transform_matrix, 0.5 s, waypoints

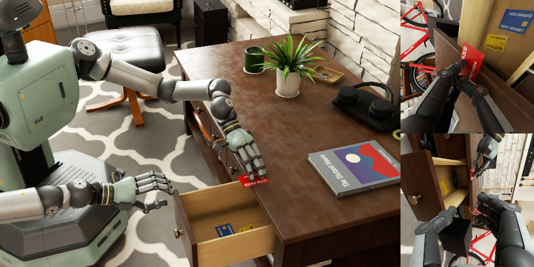R 604 -72 240, 68 67 -31, 22 22 95, 40, tips 0 -30 145, 23 28 147, 0 28 147, -23 28 147. L 775 181 190, 68 -41 -61, -52 31 -79, 0, tips 0 -25 136, 23 -10 155, 0 -32 156, -23 -11 155. Camera 1118 -748 1055, -40 70 -59, 88 48 -3
right matrix: -0.705 0.217 0.676 0.604 0.710 0.217 0.670 -0.072 -0.001 0.952 -0.307 0.240; gripper: 0.040; thumb: 0.000 -0.030 0.145; index: 0.023 0.028 0.147; middle: 0.000 0.028 0.147; ring: -0.023 0.028 0.147
left matrix: -0.512 -0.522 0.682 0.775 -0.859 0.313 -0.406 0.181 -0.002 -0.794 -0.609 0.190; gripper: 0.000; thumb: 0.000 -0.025 0.136; index: 0.023 -0.010 0.155; middle: 0.000 -0.032 0.156; ring: -0.023 -0.011 0.155

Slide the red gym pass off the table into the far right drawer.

right matrix: -0.705 0.232 0.670 0.633 0.709 0.235 0.665 -0.031 -0.004 0.944 -0.330 0.240; gripper: 0.028; thumb: 0.000 -0.023 0.145; index: 0.023 0.021 0.147; middle: 0.000 0.021 0.147; ring: -0.023 0.021 0.147
left matrix: -0.511 -0.523 0.681 0.764 -0.859 0.312 -0.405 0.197 -0.001 -0.793 -0.610 0.222; thumb: 0.000 -0.032 0.130; index: 0.023 -0.009 0.156; middle: 0.000 -0.019 0.155; ring: -0.023 -0.009 0.156
